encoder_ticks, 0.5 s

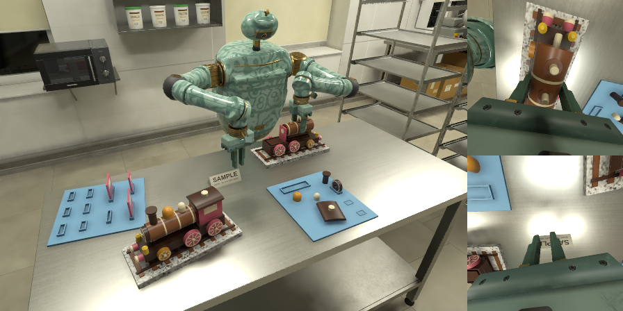R joints 115 48 -106 85 -112 102 -8, 569 -314 128, 0 0 -100, 20 -98 0, 20. L joints 89 23 -74 117 134 -133 -129, 406 60 121, 0 0 -100, 100 0 0, 53. Torso joints 255. Base. Camera 1406 -697 719, -78 34 -52, 41 91 -1
3354,2594,838,3011,771,3208,1956,20,3063,2311,1207,3376,3572,534,577,53,255,0,0,2048

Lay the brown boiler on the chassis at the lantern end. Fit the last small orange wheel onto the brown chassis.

3355,2595,838,3012,771,3208,1958,20,3050,2315,1215,3377,3562,537,568,47,255,0,0,2048
